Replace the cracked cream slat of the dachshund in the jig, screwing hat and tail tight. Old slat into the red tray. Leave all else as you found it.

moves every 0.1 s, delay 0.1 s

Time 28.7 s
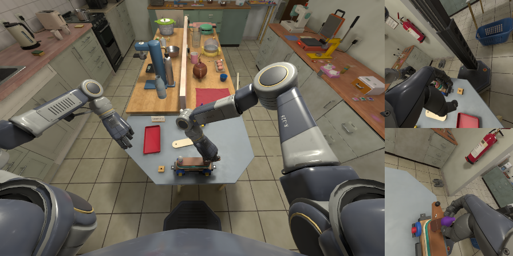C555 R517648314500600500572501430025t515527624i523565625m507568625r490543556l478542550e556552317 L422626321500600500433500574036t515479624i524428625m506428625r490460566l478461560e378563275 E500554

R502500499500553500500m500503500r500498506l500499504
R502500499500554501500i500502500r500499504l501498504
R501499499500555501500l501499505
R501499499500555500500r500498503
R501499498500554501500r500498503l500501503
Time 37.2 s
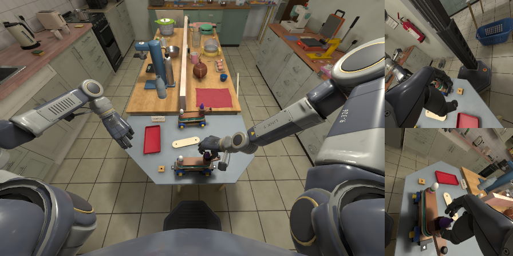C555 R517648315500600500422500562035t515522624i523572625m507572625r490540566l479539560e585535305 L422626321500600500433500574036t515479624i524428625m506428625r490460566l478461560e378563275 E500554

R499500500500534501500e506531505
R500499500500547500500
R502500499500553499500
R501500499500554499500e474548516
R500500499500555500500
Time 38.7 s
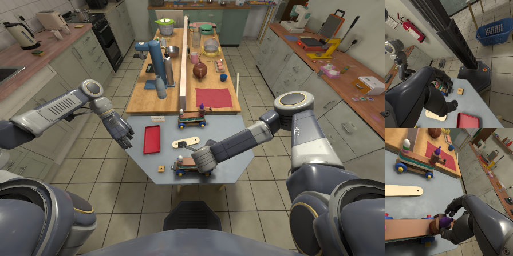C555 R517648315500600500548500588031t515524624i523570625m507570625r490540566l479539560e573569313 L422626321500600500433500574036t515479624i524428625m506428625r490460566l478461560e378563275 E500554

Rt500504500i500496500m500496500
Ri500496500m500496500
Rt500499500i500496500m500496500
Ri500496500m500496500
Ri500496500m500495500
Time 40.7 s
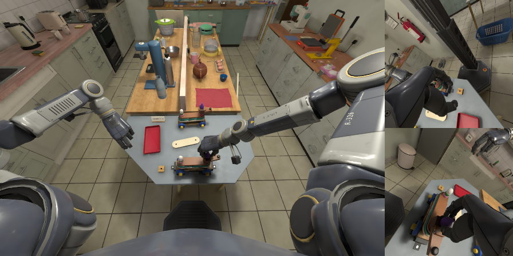C555 R517649315500600501401500489019t516527624i523561625m506562625r490541557l479541552e587538305 L422626321500600500433500574036t515479624i524428625m506428625r490460566l478461560e378563275 E500554

R500499499500446501500e491532512
R500499499500446499500t499513496r499501499e482532515
R500499500500446499500
R500499500500446500500
R499499499500446500500e458513515
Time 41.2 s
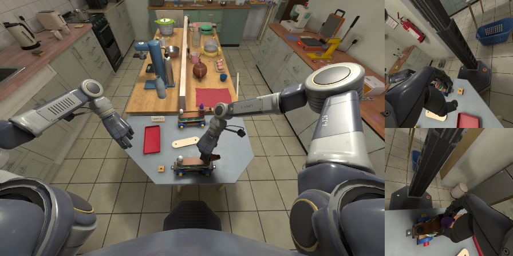C555 R517649315499600501458500409019t516527624i523561625m506562625r490542556l478541551e575550313 L422626321500600500433500574036t515479624i524428625m506428625r490460566l478461560e377563275 E500554

R499499498500446499500e462513511
R499499498500446499500
R499499498500446500500
R499499499500446500500
R499499498500456500500
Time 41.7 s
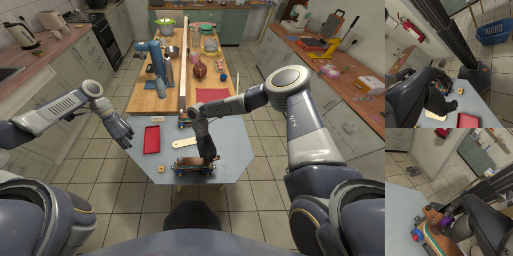C555 R518649315500600500557500418019t516527624i523561625m506562625r489542556l478541551e555552317 L422626321500600500433500574036t515479624i524428625m506428625r490460566l478461560e377563275 E500554

R499499498500477500500t498512497r500501500
hold
hold
Rt499510498i499496499m500494498
R499499498501500501500t500504499i500498499m500498499e503502500
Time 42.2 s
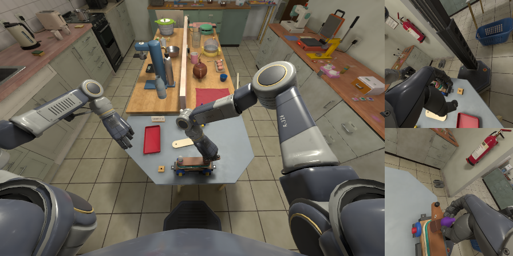C555 R518649315500600500579500439019t515527624i523561625m506562625r490543556l478542551e551551317 L422626321500600500433500574036t515479624i524428625m506428625r490460566l478461560e377563275 E500554

R499497498t500499500i500501500m500501500e506504500
R500497498500504500500t500498500i500502500m500502500e509506500
R500498498500524500500t500497500i500503500m500503500
R501499498500544500500t500496500i500503500m500503500
R501499499500553501500t500496500i500507500m500506500r500500503l501498502
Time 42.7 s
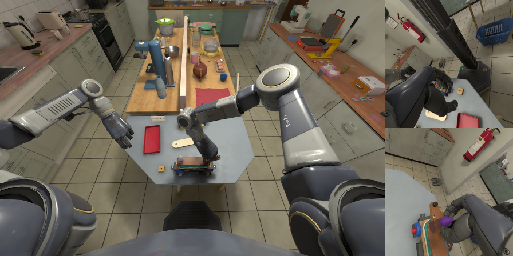C555 R517648315500600501562500421026t515525624i524565625m506566626r490543556l478542551e559554317 L422626321500600500433500574036t515479624i524428625m506428625r490460566l478461560e378563275 E500554

R501500499500554501500t500498500i500507500r500498506l501498505
R501500498500554501500i500505500r500499504l501498505
R501499498500554500500r500498505l500499503
R501499499500554500500r500499504l500500502
R501499499500554501500r500498503l500500502
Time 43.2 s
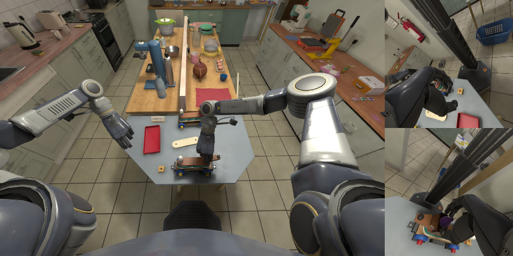C555 R517648315500600501464501407034t515522624i524572625m506571626r490541562l479539556e582556310 L422626321500600500433500574036t515479624i524428625m506428625r490460566l478461560e377563275 E500554

R501500499500554501500r500500502
R501500499500554501500r500500502l501500502
R501499499500554501500
R501499499500554500500
R499500498500552500500l500500501
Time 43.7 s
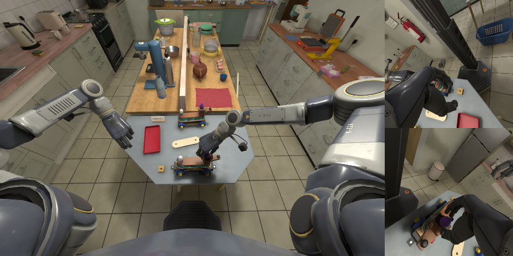C555 R517648315500600500401500483034t515522624i524572625m506571626r490540566l479539559e597546300 L422626321500600500433500574036t515479624i524428625m506428625r490460566l478461560e377563275 E500554

R498499499500549501500
R499498501501541501500e466472513
R500499502501532500500e480492509
R502501500501527499500e491504507
R502500499501526500500e496510506
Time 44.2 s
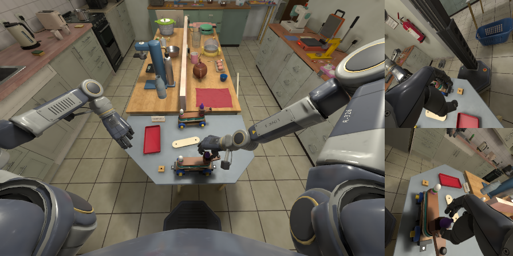C555 R517648315499600500418500557035t515522624i524572625m506571626r490540566l479539560e585535305 L422626321500600500433500574036t515479624i524428625m506428625r490460566l478461560e378563275 E500554

R501500500501534501500e504525506
R500500500500545500500e503541509
R501500499499552499500e490546514
R501500499500554500500e476547516
R501500499500555500500
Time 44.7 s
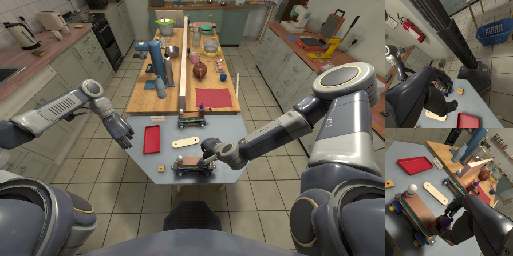C555 R517648315499600500483500598035t515522624i524572625m506571626r490540566l479539560e581554311 L422626321500600500433500574036t515479624i524428625m506428625r490460566l478461560e377563275 E500554

R501499499500555500500e469546509
R500499499500540499500
R500500499501518499500
hold
hold
